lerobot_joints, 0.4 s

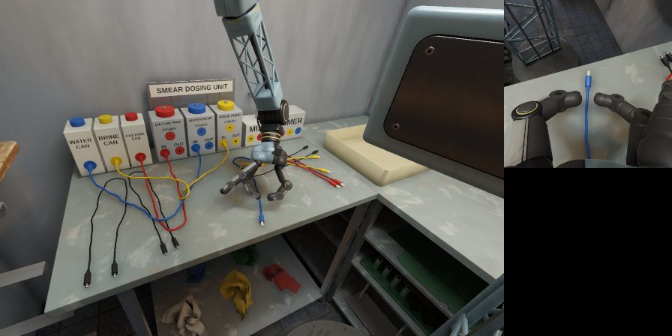R joints -10 84 -30 101 -113 -66 57, 472 -23 850, -44 50 -75, 63 76 13, 19, tips 0 -22 158, 30 124 157, 0 20 160, -30 125 157. Torso joints 804. Camera 119 391 1332, 59 -58 -56, -67 -74 7
{"j1.pos": -9.9, "j2.pos": 83.8, "j3.pos": -29.6, "j4.pos": 100.9, "j5.pos": -113.2, "j6.pos": -65.9, "j7.pos": 57.0, "grip.pos": 12, "thumb_x.pos": 0.0, "thumb_y.pos": -22.1, "thumb_z.pos": 157.7, "index_x.pos": 30.3, "index_y.pos": 124.3, "index_z.pos": 157.3, "middle_x.pos": 0.0, "middle_y.pos": 19.8, "middle_z.pos": 160.0, "ring_x.pos": -30.3, "ring_y.pos": 124.8, "ring_z.pos": 156.6, "t1.pos": 803.7}

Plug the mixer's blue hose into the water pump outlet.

{"j1.pos": -12.1, "j2.pos": 85.0, "j3.pos": -27.2, "j4.pos": 103.6, "j5.pos": -108.0, "j6.pos": -59.6, "j7.pos": 54.3, "grip.pos": 12, "thumb_x.pos": 0.0, "thumb_y.pos": -22.0, "thumb_z.pos": 157.7, "index_x.pos": 30.3, "index_y.pos": 124.3, "index_z.pos": 157.3, "middle_x.pos": 0.0, "middle_y.pos": 19.9, "middle_z.pos": 159.7, "ring_x.pos": -30.3, "ring_y.pos": 125.1, "ring_z.pos": 156.0, "t1.pos": 803.7}
